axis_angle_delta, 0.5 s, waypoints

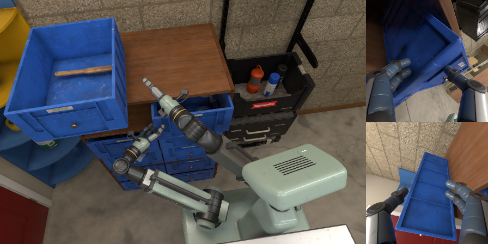R 409 347 1374, 85 52 0, 18 -30 -94, 76, tips 0 -48 146, 12 46 147, -12 46 147. L 397 361 1117, 75 -66 -9, -46 -61 64, 65, tips 0 42 145, 12 -41 146, -12 -40 146. Camera -186 284 2017, 55 -4 -84, -13 -99 -4

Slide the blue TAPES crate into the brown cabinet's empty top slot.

right position: 0.0 0.0 0.0; gripper: 7.7; thumb: 0.0 0.0 0.0; index: 0.0 0.0 0.0; middle: 0.0 0.0 0.0
left position: 5.5 -0.6 -0.1; rotation: -0.88 0.48 0.05 2.8; gripper: 6.2; thumb: 0.0 -0.2 0.0; index: 0.0 0.4 0.0; middle: 0.0 0.2 0.0
